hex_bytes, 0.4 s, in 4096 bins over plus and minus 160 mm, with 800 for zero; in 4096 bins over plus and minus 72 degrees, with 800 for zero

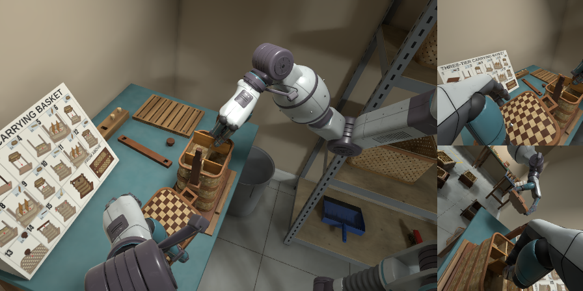R 85 567 606, -32 95 4, -50 -13 -86, 0, tips 22 44 153, 25 63 155, 9 56 79. L -48 541 308, 31 87 39, 75 3 -66, 119, tips 23 21 149, 30 -123 154, 7 -117 155. Base. Camera 795, 10 69 71, 99 -15 0

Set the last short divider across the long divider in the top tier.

8177F784C7F98037ECFFF8008008008008008008008008008008008008008008001C0800800800800800800800800800800800800
